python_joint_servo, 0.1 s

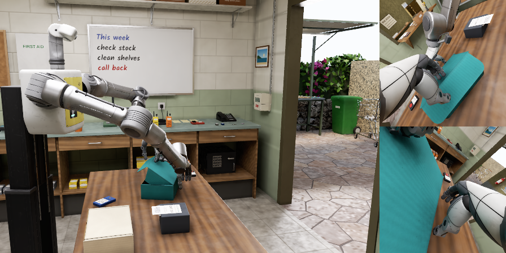R joints 73 18 -112 61 -25 14 106, 617 119 51, 2 8 -100, 22 97 9, 82, tips 11 2 134, 25 100 135, 7 100 135, -11 101 132. L joints 56 64 -97 141 11 -64 86, 451 149 169, -4 0 -100, -91 41 4, 49, tips 13 -18 134, 25 -84 135, 6 -84 135, -12 -84 131. Torso joints 867. Base. Camera 686 -1429 619, -2 98 -17, 100 2 0
right.servo_j([1.277, 0.322, -1.955, 1.070, -0.432, 0.242, 1.855])
right.gripper.move(0.082)
right.move_thumb(0.011, 0.002, 0.134)
right.move_index(0.025, 0.100, 0.135)
right.move_middle(0.007, 0.100, 0.135)
right.move_ring(-0.011, 0.101, 0.132)
left.servo_j([0.977, 1.121, -1.695, 2.459, 0.200, -1.118, 1.509])
left.gripper.move(0.049)
left.move_thumb(0.013, -0.018, 0.134)
left.move_index(0.025, -0.084, 0.135)
left.move_middle(0.006, -0.084, 0.135)
left.move_ring(-0.012, -0.084, 0.131)
torso.move(0.867)
base.move(0.000, 0.000, 0.000)

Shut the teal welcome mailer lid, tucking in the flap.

right.servo_j([1.286, 0.331, -1.968, 1.112, -0.439, 0.211, 1.873])
right.move_index(0.025, 0.101, 0.135)
right.move_middle(0.006, 0.099, 0.135)
right.move_ring(-0.011, 0.100, 0.132)
left.servo_j([0.948, 1.117, -1.695, 2.459, 0.128, -1.136, 1.518])
left.gripper.move(0.048)
left.move_index(0.025, -0.081, 0.135)
